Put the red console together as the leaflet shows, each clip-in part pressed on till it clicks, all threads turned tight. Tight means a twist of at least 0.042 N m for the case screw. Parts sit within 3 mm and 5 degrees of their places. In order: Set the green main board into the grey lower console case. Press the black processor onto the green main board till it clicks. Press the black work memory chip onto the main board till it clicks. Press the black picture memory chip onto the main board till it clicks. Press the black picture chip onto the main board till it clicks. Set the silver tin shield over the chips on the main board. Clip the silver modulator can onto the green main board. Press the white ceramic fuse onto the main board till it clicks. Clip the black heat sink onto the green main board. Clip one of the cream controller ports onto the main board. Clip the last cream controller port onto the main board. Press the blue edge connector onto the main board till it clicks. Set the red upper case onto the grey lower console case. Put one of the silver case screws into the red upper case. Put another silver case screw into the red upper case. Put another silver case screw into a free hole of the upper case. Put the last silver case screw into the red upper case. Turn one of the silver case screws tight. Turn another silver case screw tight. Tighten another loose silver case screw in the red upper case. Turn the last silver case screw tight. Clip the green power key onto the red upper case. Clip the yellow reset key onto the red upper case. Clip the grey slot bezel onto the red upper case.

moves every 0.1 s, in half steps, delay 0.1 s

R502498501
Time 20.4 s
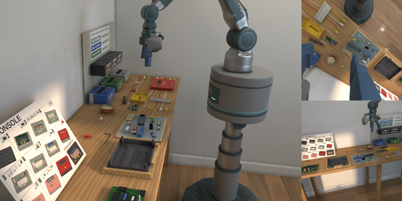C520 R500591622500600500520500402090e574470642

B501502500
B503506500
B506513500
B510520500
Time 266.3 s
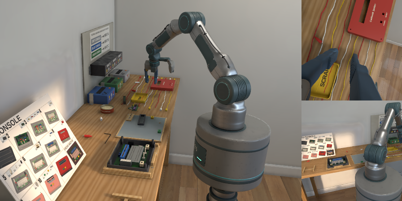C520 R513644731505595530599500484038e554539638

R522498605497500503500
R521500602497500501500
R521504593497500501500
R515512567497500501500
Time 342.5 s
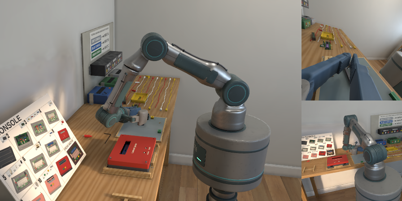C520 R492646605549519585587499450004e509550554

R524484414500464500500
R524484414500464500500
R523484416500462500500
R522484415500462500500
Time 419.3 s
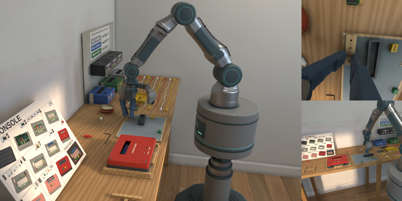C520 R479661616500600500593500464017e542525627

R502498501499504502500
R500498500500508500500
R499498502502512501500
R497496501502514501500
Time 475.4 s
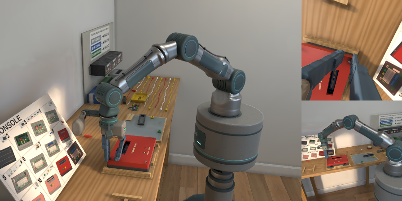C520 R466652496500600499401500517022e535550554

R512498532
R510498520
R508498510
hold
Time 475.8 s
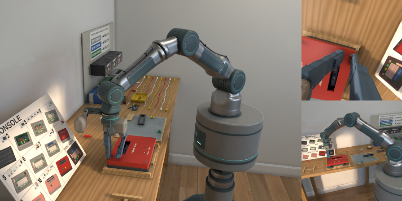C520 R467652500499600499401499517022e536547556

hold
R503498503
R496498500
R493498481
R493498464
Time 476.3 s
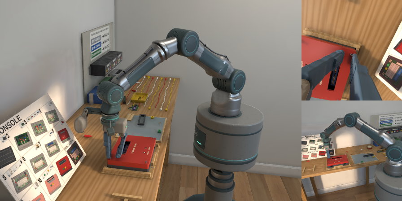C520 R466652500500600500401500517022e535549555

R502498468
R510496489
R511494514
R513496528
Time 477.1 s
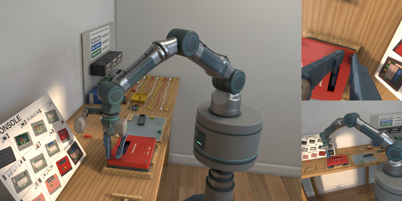C520 R467652500499600499401499517022e536547556

R493496481
R492498461
R501500465
R510498489
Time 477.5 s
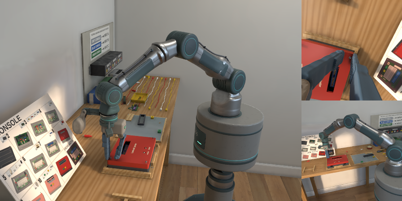C520 R466652495500600500401500517022e534552552

R511494514
R513494528
R514496535
R513498535
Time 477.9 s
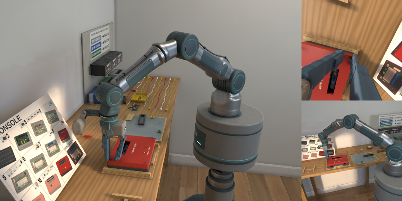C520 R466652497499600499401499517022e536548555

R506498525
R498498508
R493498481
R490498460
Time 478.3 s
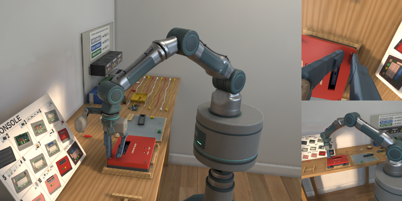C520 R467652500500600500401500517022e535549555

R500498467
R510496489
R511494514
R513496528
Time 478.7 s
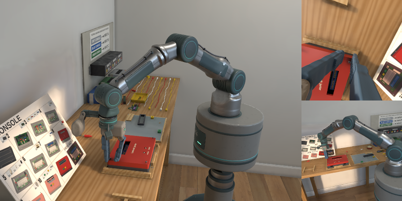C520 R466652495500600500401500517022e535551553

R514498535
R513498535
R507498523
R498498508
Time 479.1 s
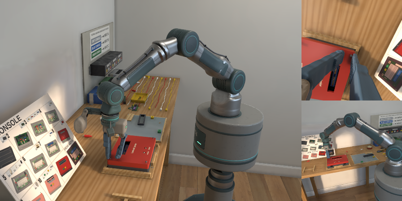C520 R467652500499600499401499517022e536547556

R493498481
R492498461
R501498465
R510496489
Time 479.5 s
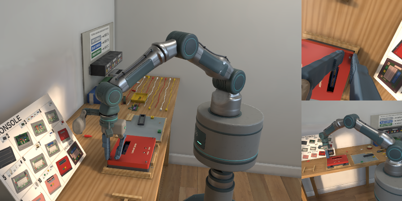C520 R466652495500600500401500517022e534552552

R513494515
R515496529
R515496534
R515498534
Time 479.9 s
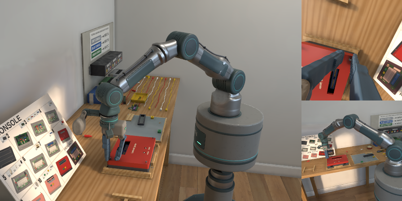C520 R467652497499600499401499517022e536548555

R508498526
R500500513
R494500484
R492498461
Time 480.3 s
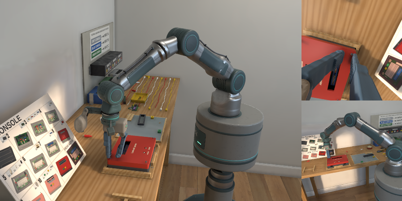C520 R467652500500600499401500517022e535549555

R503500466
R512498488
R514494509
R516496518
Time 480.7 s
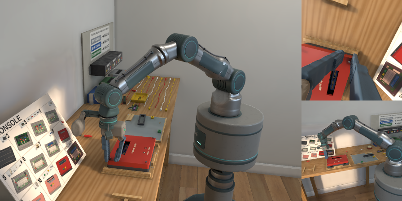C520 R466652494500600500401500517022e535551553

R515498525
R517498525
R516498518
hold
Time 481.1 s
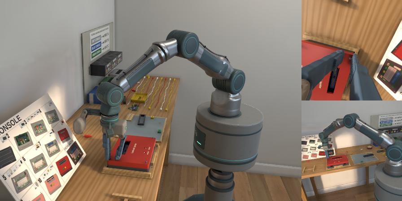C520 R467651498499600499401499517022e536548555

hold
hold
R505502509
R498502510
R496498509
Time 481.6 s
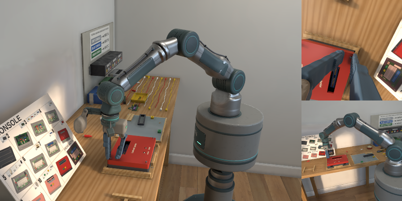C520 R467652498499600499401499517022e535549555

R496492505
R498484504
R502476501500498500500
R509472500500492500500
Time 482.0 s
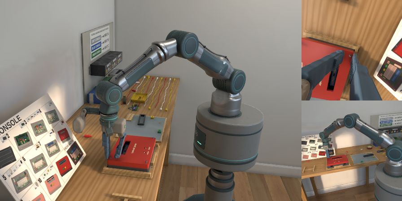C520 R466650499500600500401500517022e535548555

R516474499500482500500
R526480497500472500500
R531484495500464500500
R534490494500462500500
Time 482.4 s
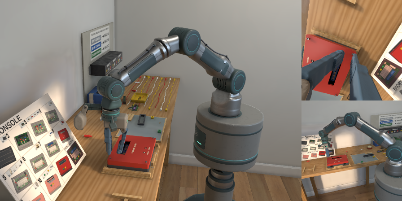C520 R470646498500600500400500501022e538544555

R534494494500462500500
R535494492500460500500
R536496493500460500500
R536496494500462500500
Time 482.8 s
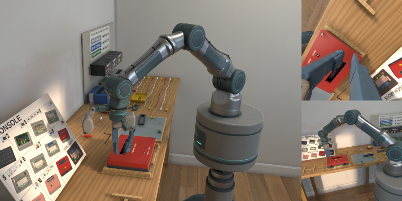C520 R476645496500600500404500472022e542541555

R534496494500462500500
R534498494500462500500
R534498494500462500500
R534496494498460499500
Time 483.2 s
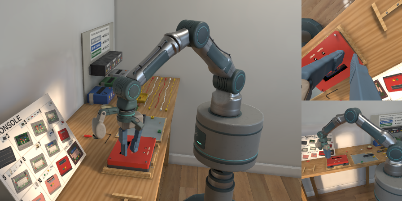C520 R483645494499600500415500447022e546537554

R536496494501460498500
R534496494501462498500
R534496494500462500500
R534496494498462499500
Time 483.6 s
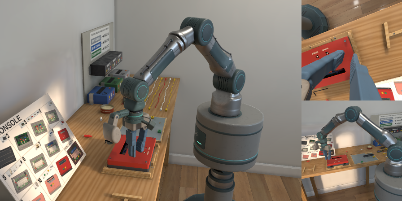C520 R490645493500600500434500425022e550535554

R536498493500462500500
R534498494500462500500
R534500494500460500500
R534502494500462500500
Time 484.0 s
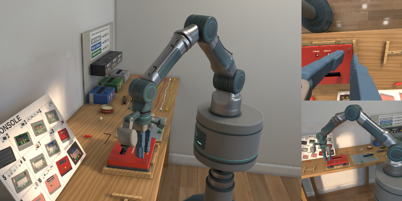C520 R497645491500600500459500409022e553532553

R533506495501464498500
R524510496501472498500
R516516499498482499500
R509512500
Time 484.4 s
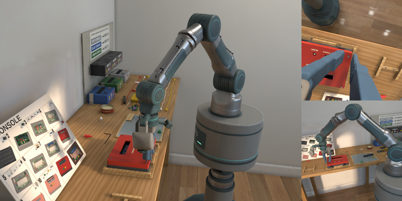C520 R503647489500600500481500402022e555532552

R505502503500498500500
hold
hold
hold
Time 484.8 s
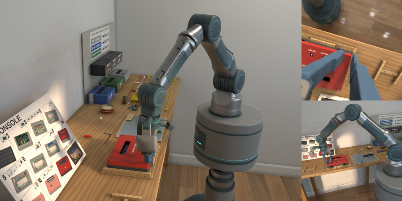C520 R504649489500600500483500401022e555532552

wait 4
R503504503
R502510505
R504514506
R504512506
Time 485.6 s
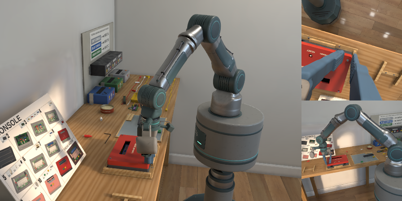C520 R504651490500600500483500401022e555533551

R504506506
R502500505
R502496510
R500496513
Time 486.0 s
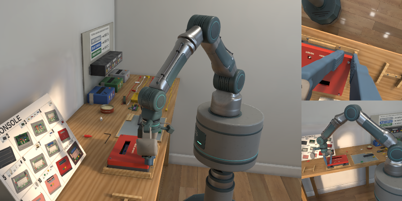C520 R504652491500600500483500401022e555533552

R492496512
R483498514
R474498514
R473498516
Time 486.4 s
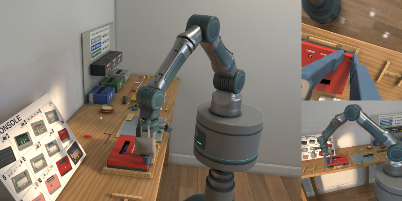C520 R501652491500600499484500401022e553533552

R481498513
hold
hold
hold
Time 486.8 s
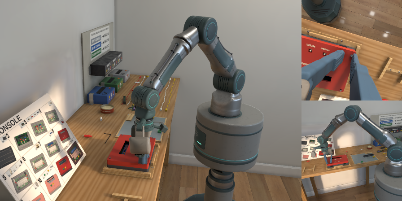C520 R498652492500600499483499401022e552534552

hold
hold
hold
R503496503
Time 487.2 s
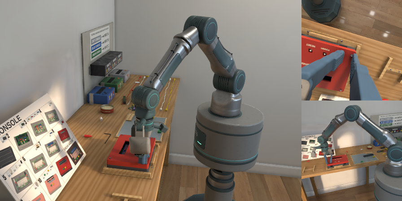C520 R498652492500600499483499401022e552534552

R505496498
R523496493
R542498491
R536498499
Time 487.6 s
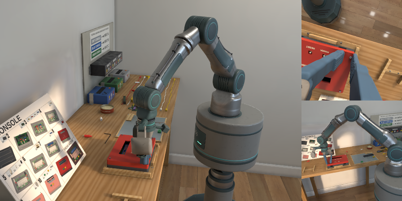C520 R503652491500600500483500401022e554533551

R515496509
R490496513
R476498513
R469498514
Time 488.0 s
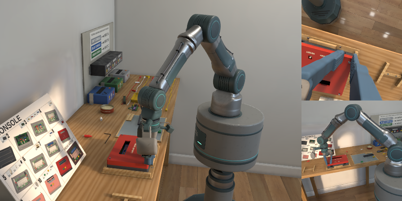C520 R502652491500600499484499401022e554533552

R469498514
R479498508
R494498499
R523498493
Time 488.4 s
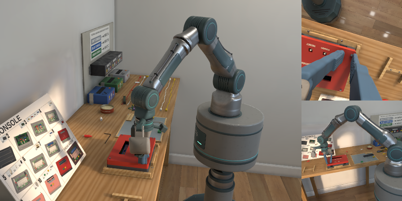C520 R498652492500600500483500401022e551535552

R546498491
R538496500
R515496509
R490498513
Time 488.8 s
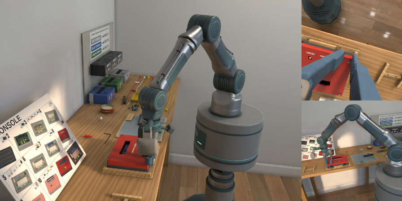C520 R504652491500600500483500401022e555532552

R478498514
R469498514
R469498514
R479498508
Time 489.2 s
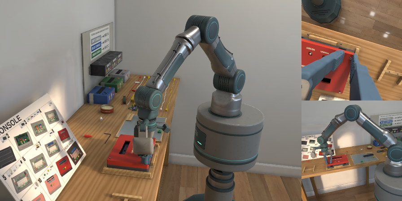C520 R499652492500600500483500401022e552534552

R496498500
R523496493
R544496492
R538496500
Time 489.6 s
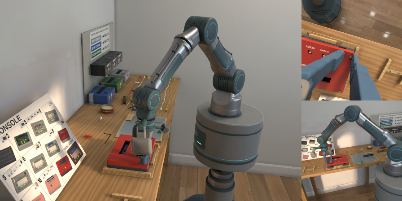C520 R502652491500600500483500401022e554533551

R515498509
R490498513
R476498513
R469498514
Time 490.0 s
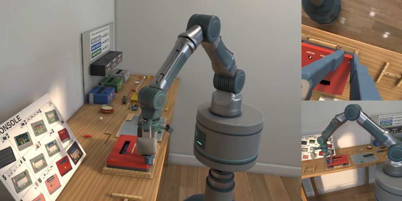C520 R502652491500600500484500401022e554533552

R469498514
R479498508
R494498499
R523498493
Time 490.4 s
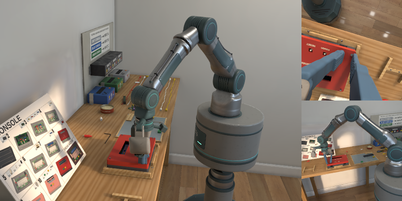C520 R498652492500600500483500401022e551535552

R545498492
R538496500
R515496511
R490498513
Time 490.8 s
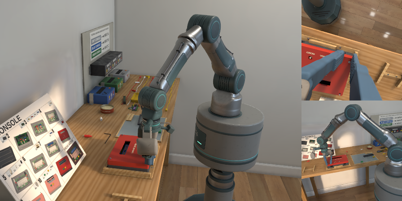C520 R504652491500600500483500401022e555532552

R477498516
R470498517
R468498516
R477500507
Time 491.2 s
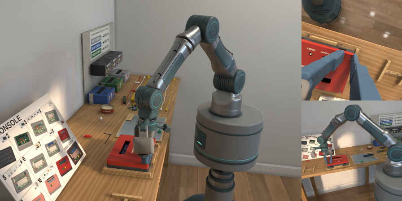C520 R500652492500600500483500401022e552534552

R489500499
R519500493
R542500491
R539496501
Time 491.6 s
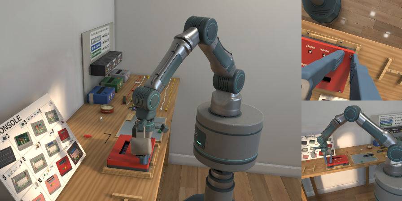C520 R502652491500600500483500401022e554534551

R518496513
R498496514
R488498516
R483498517
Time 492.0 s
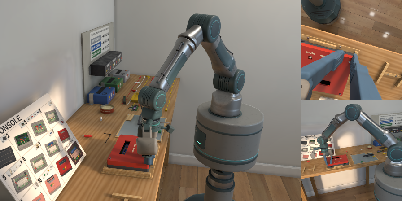C520 R503652491500600499484499401022e554532552

R482498516
R484498515
hold
hold
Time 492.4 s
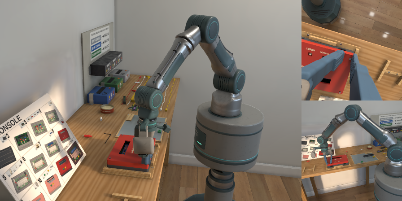C520 R501652491500600499484499401022e553533552

hold
R496498505
R495498497
R495496496
R500492496
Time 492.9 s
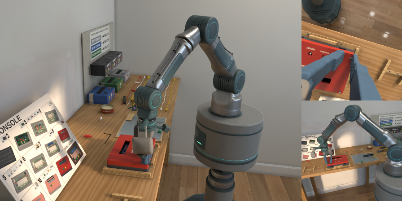C520 R500652491500600500483500401022e553534552

R501484498
R501476503
R503472512500492500500
R506472525500482500500
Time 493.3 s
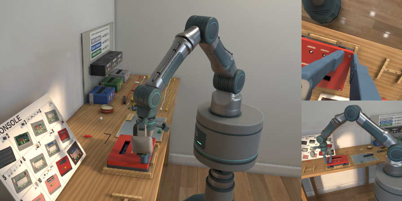C520 R500649491500600500484500401022e554532553

R510478535500472500500
R512484545500464500500
R513492548500462500500
R513494548500462500500
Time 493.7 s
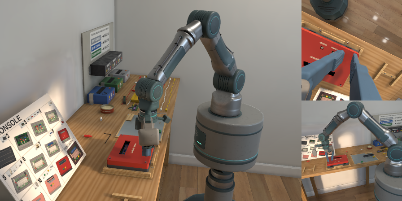C520 R502645498500600500506500400022e556527558

R513496548500460500500
R512496550501460498500
R512496550501462498500
R513498548502462501500
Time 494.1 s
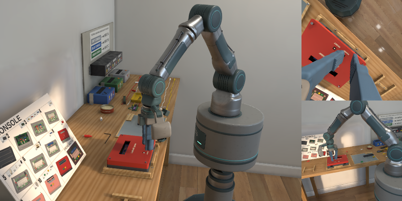C520 R504645508500600500534500406022e558522564

R513498548502462501500
R513498548500462500500
R513496548500460500500
R513496548500460500500
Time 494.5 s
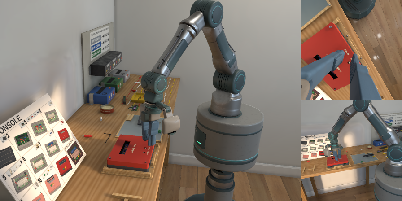C520 R506645518500600500559500420022e560518569

R513496548503462499500
R512498550503462499500
R512498550500462500500
R512498550500462500500
